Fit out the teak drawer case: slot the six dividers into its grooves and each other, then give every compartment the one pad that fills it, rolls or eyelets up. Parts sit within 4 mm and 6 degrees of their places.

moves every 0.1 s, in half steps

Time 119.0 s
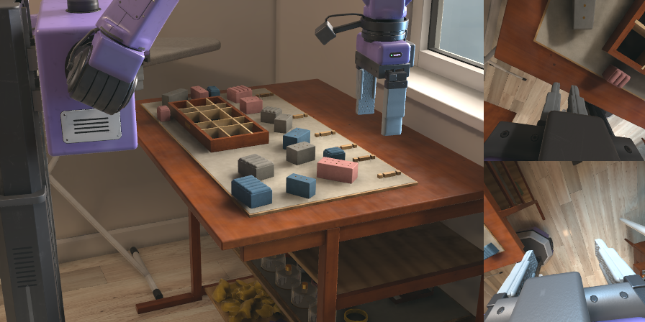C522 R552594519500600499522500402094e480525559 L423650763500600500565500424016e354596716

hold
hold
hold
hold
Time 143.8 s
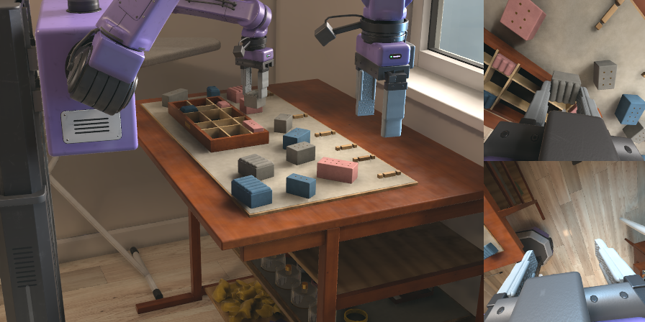C522 R552594518500600500521500402094e480525559 L506647731501600500575499434044e424581748

L384494417501550503500
L384500417501550503500
L388502420501550503500
L403510433498542503500
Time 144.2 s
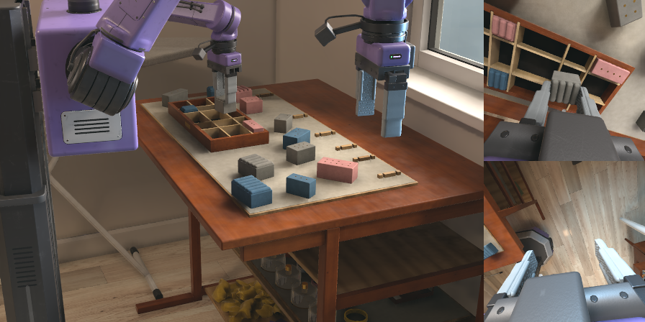C522 R552594518500600500521500402094e480525559 L486646717501600501553500415044e408586749

L426514449499532502500
L457514470499518502500
L481508485
hold
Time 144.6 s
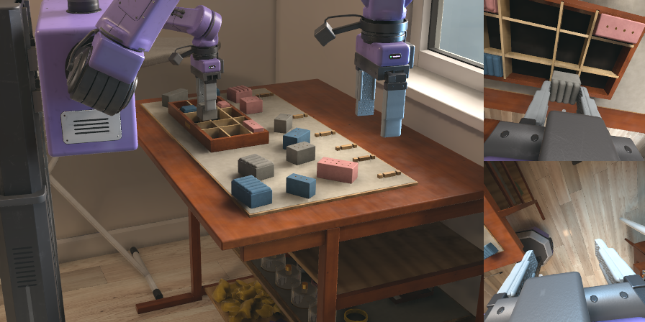C522 R552594518500600500521500402094e480525559 L477648710500600500540500408044e401588748

hold
hold
L499514502
L499530502500502500500
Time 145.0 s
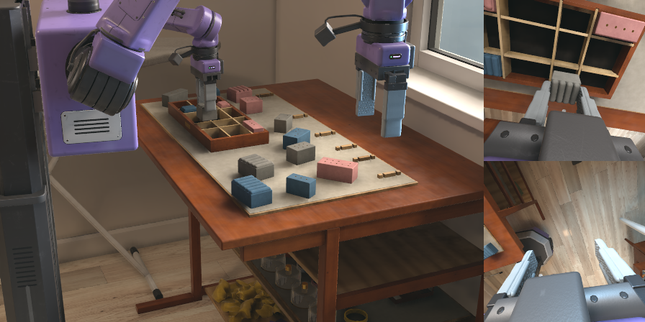C522 R552594518500600500521500402094e480525559 L477648710500600500540500408044e402588748

L499540502
L500540500
L500538500
L500538500
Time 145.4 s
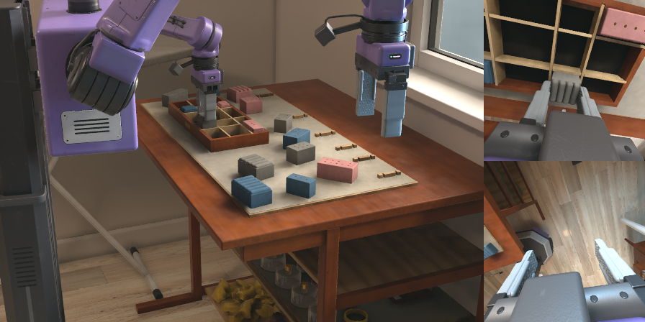C522 R552594518500600500521500402094e480525559 L476655710500600500539500408044e402589748

L500532500
L500520500
hold
L498502499
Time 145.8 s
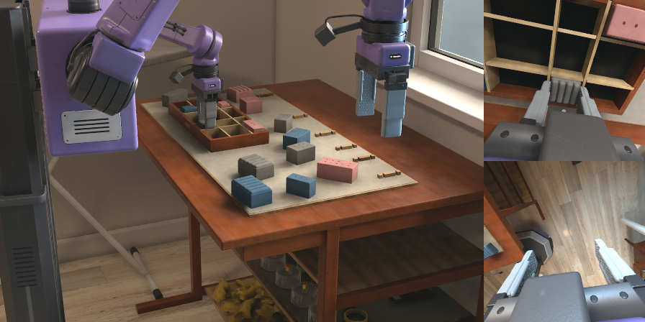C522 R552594518500600500521500402094e480525559 L476660710500600500539500408044e403589748

hold
hold
hold
L500500500500500500510
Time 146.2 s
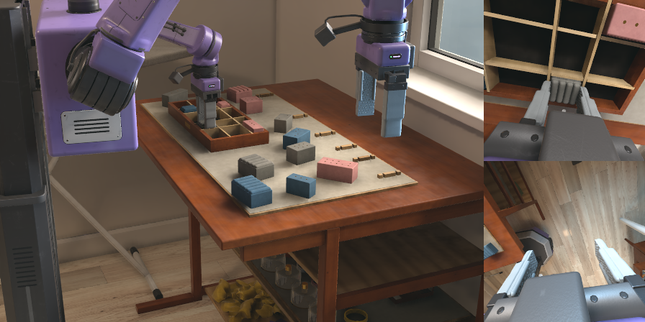C522 R552594518500600500521500402094e480525559 L476660710500600500539500408044e403589748

L500500500500500500509
hold
hold
L501496498
L501482498
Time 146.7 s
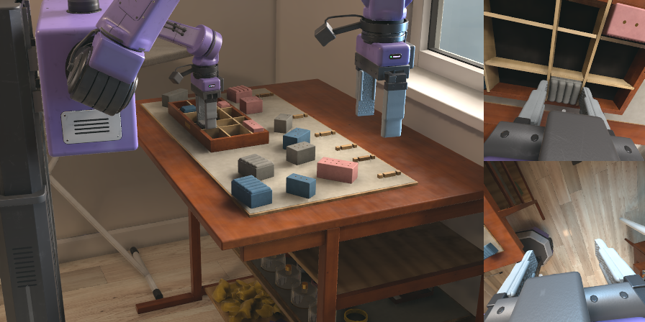C522 R552594518500600500521500402094e480525559 L476660710500600500539500408053e403589748

L506464492500502500500
L524456458500512500500
L547462421500524500500
L566476390500536500500e646458499
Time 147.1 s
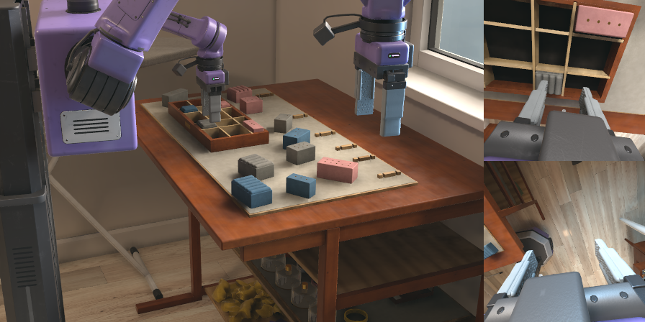C522 R552594518500600500521500402094e480525559 L481653702500600500530500405053e410586749

L574490379500540500491e663458482
L576498370499540502500e672464463
L576500370500540500500e667470445
L576498370498540499500e650478434
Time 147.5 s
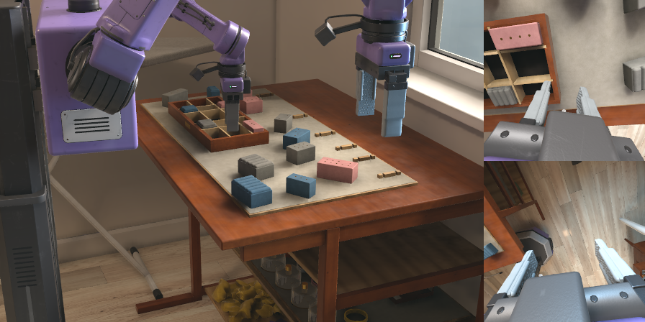C522 R552594518500600500521500402094e480525559 L495652680499600501506501400044e440579744

L576502370498542499500e640490421
L574500372498542499500e625494411
L576500370498542499500e615502404
L574502372498540499500e603506394
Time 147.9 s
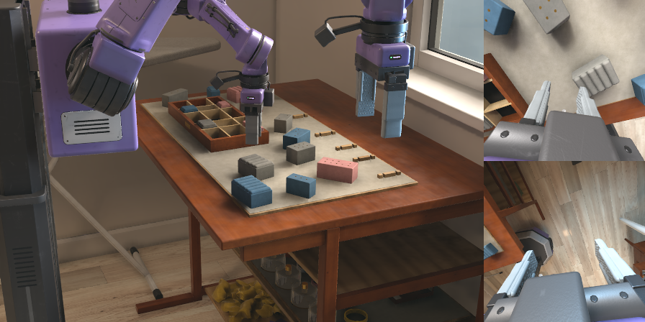C522 R552594518500600500521500402094e480526559 L508652657499600501481501402044e464577728

L577500371498540499500e593512387
L577500371497540498500e580520385
L577498371497542498500e569524380
L575500374497542498500e558526375
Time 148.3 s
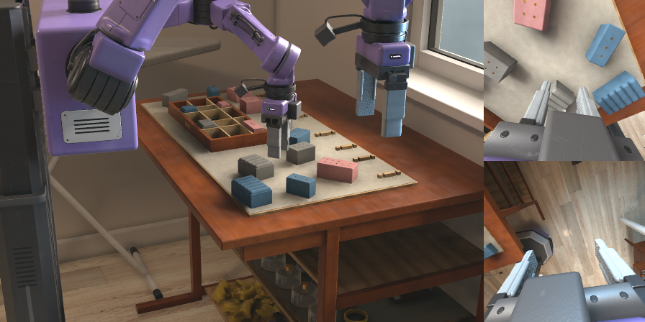C522 R552594518500600500521500402094e480525559 L522652634499600500457500410044e479580708

L570502381498538499500e545530375
L556508405499530497500
L538512434499520497500
L520512470
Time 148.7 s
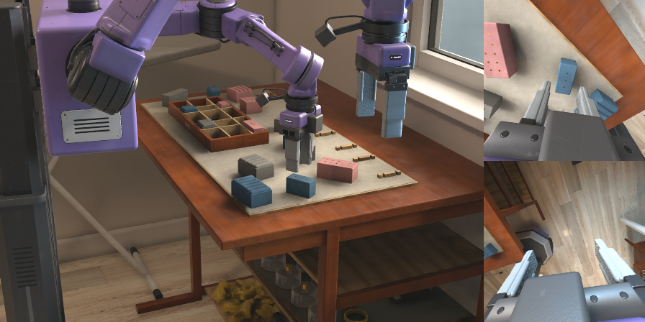C522 R552594518500600500521500402094e480525559 L531653618499600501442500418044e486584688

L510508490498504499500
hold
hold
hold
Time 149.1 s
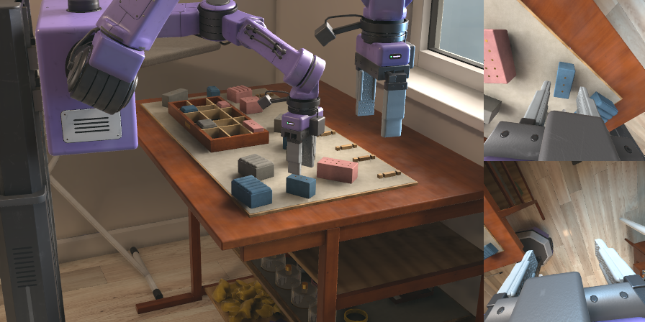C522 R552594518500600500521500402094e480525559 L532654618499600500441500419044e486585686

L500518500
L500538500
L499544502500498500500
L500534500e499524497
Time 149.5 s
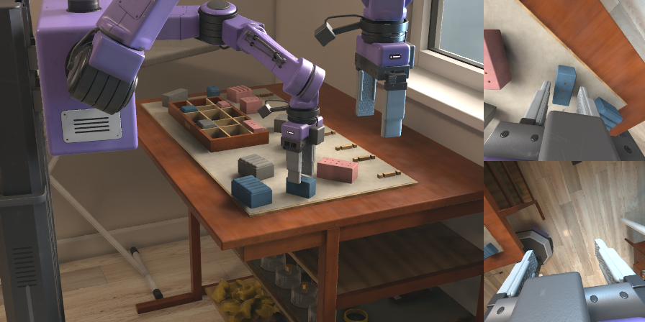C522 R552594518500600500521500402094e480525559 L532660618499600500442500419044e486587686

hold
L500506500
hold
L499500502501500498476
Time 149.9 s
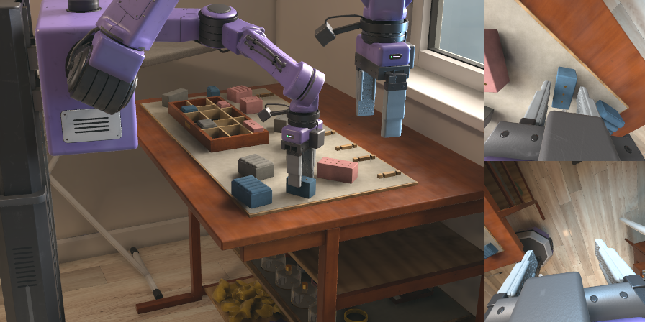C522 R552594518500600500521500402094e480525559 L532661618500600500442500418044e486589686

hold
L500500500
hold
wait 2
L500482500499500502490
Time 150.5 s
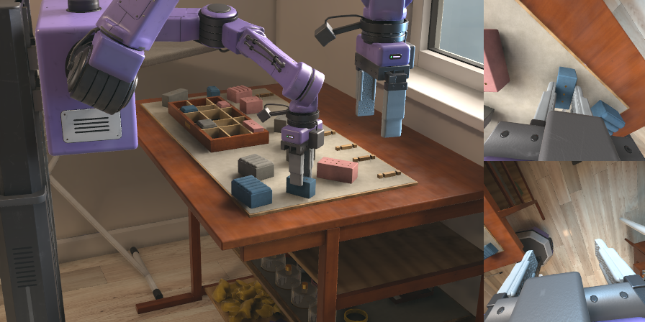C522 R552594518500600500521500402094e480525559 L532661618500600500442500418027e486589686

L498460506
L491434530500504500500
L479424561500506500500e484454572
L467436594500510500500e473466603
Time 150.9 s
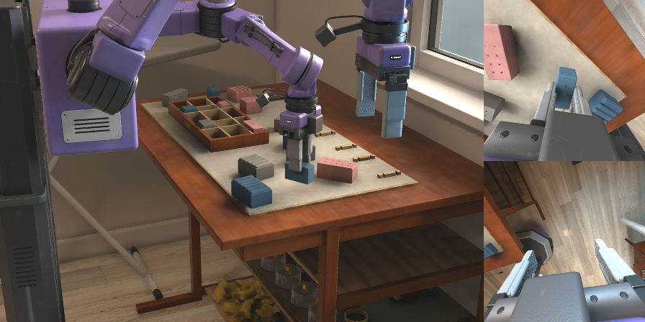C522 R552594518500600500521500402094e480525559 L531652622500600500441500420027e485583691

L460456614500512500500e462480615
L457478626502514501500e451486617
L456490630502514501500e440492614
Re500500500 L456496630501514503500e433500611
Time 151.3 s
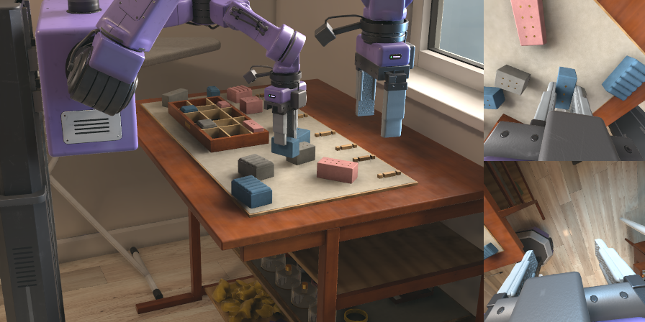C522 R552594518500600500521500402094e480526559 L523646643501600500435500424027e477580712

L456498630501514503500e424506606
L456500630502514501500e417508598
L455504632502514501500e411512589
L453502631502514501500e404512582
